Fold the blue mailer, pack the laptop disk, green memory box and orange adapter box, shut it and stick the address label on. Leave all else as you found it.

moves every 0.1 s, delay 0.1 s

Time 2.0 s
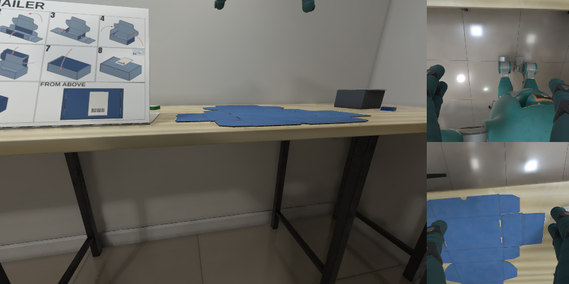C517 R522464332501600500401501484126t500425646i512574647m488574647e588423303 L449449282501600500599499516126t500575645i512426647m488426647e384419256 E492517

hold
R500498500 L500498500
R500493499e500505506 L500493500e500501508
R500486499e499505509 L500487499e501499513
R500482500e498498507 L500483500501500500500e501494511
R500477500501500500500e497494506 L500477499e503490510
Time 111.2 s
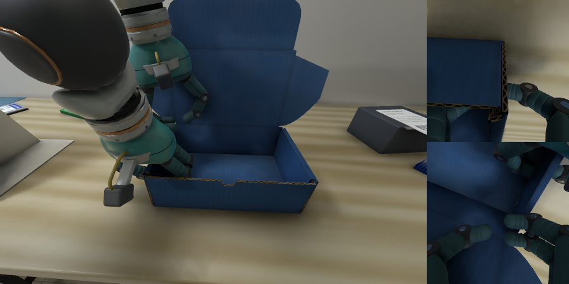C535 R485539323515598513408518466014t500484630i512515631m488515630e546470291 L477557306502594534400500506004t500511628i512490631m488490630e408469285 E500534

R500515499e499505499 L501503499500499501500t500501500i500499500m500499500
R500518498 L501503499
R501519499 L501504499500500501500
R502518499m500502502
R503516499i500506506m500505504
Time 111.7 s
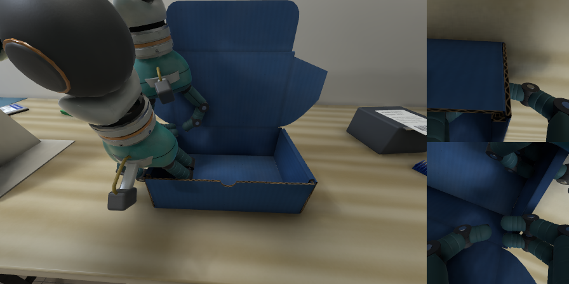C535 R484543323513598513407517466010t500484630i512510626m488511628e545472291 L477558305501594534400499505007t500513629i512489631m488489630e409470285 E500534

Ri500507507
Ri500508508m500507505
Ri500510509m500508506
R504514500i500511509m500509506 Lt500503500i500496500m500496500
R504510500i500512510m500510507 Lt500508501i500491500m500492501
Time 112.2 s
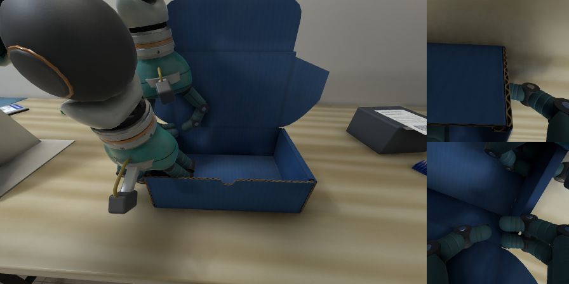C535 R484543323512599512407515466009t500484630i512510626m488511628e546472291 L477559305500594534400499505007t500513629i512489631m488489630e409471285 E500534

R503505500i500512510m500510507 Lt500508501i500492500m500493501
R502500499i500512509m500510506 Li500495500
R502495499 Lt500501500i500499500
R501488498
R502481499i500505501m500502500
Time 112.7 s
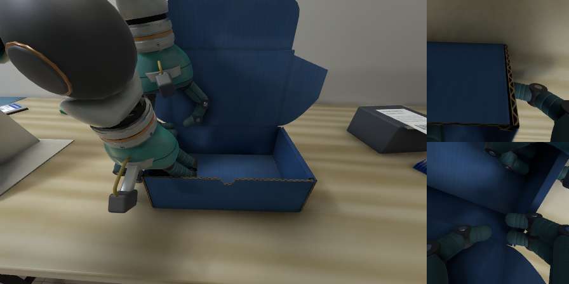C535 R485541322514598512407517466020t500484630i512521636m488521634e546470291 L477558305501594534400499505023t500521629i512481631m488482631e409470285 E500534

R506482500i500496496m500495497
R512487500i500493494m500494496 L500499500
R523490499i500493495m500495497 L500491499
R534490498e535489502 L500479500e498482500
R543490495500501501500e544488500 L500470500
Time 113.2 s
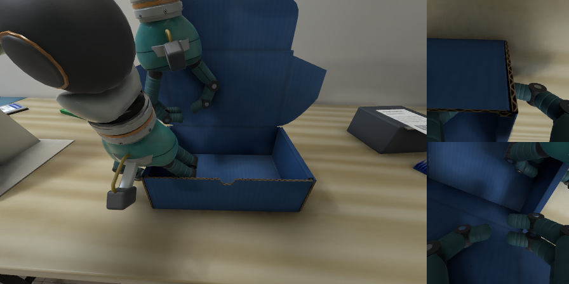C535 R493532322515598513408518466016t500484630i512516631m488516631e557464292 L477555305501594534400499505022t500520629i512481631m488481631e409466285 E500534

R547488491499502501500m500499500 L500465499500500499500
R549488485498505502500 L500468499
R547488480497507503500 L499475499499500500500
R545487477497508503500 L495480499497500500500
R544486475497510503500 L490481498496500500500
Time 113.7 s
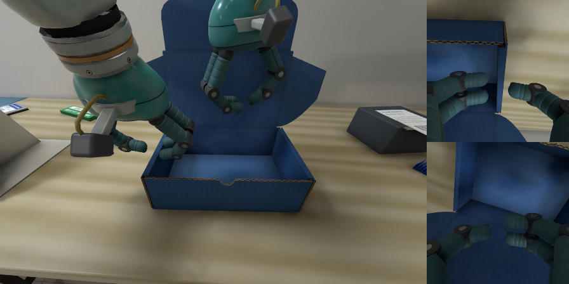C535 R516526316512599511405515472014t500484630i512515631m488515631e581460289 L477539305501594534400500505022t500520629i512481631m488481631e406457283 E500534

R543486474497510504500e548488478 L483480494493500500500
R543487474496510504500 L476477491490500501500
R543486474496510504500 L471473490488500501500
R543486474497510504500 L468470489488500501500
R541487475497509503500 L468470489488500501500
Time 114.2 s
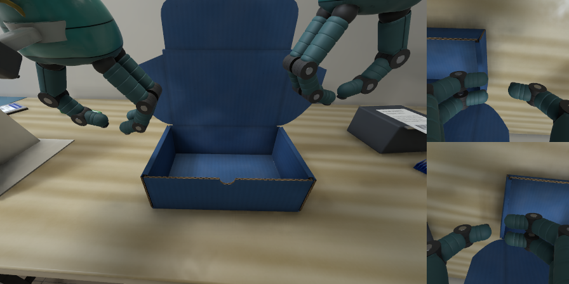C535 R540518301506600505401506490014t500484630i512515631m488515631e608454276 L466526301501598520400500505022t500520629i512481631m488481631e395447275 E500534

R539488477497509503500 L470473490488500501500e481484477
R531490481497507503500 L477479493490500501500
R522493487498505502500 L484486495493500500500
R512498494 L491493498496500500500
L497498500
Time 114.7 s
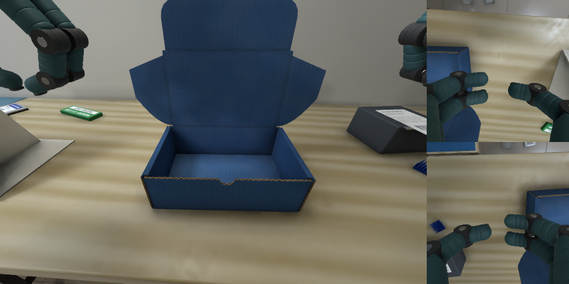C535 R559512290500600501400500504014t500484630i512515631m488515631e625449256 L452513295501600501400501505022t500520629i512481631m488481631e385440264 E500534

hold
hold
R500500500 Lt500500501
Lt500506507i500494506m500493506
Lt500522516i500477515m500477515
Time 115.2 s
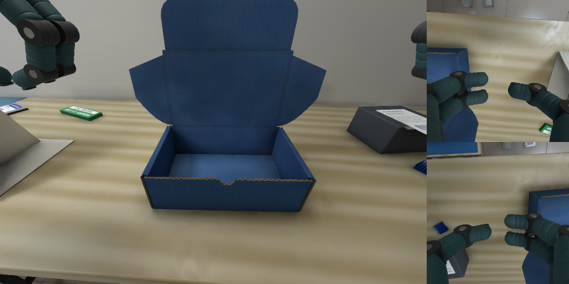C535 R560512289500600500400500505014t500484630i512515631m488515631e626449255 L451512295500600500400500505023t500521630i512481631m488481631e385440263 E500534

R500500500 Lt500540516i500458516m500458516
Lt500542510i500454509m500454509
Lt500530502i500468501
Lt500518498i500484498m500484498
Lt500508498
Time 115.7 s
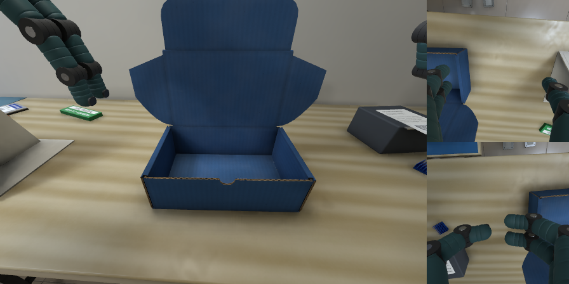C535 R560512289500600500400500505014t500484630i512515631m488515631e626449255 L451512295500600500400500505126t500571647i512428647m488428647e385440263 E500534

hold
Lt500501499
Rt500493506i500506506m500507506
Rt500475516i500524515m500525515
Rt500456517i500540516m500540516
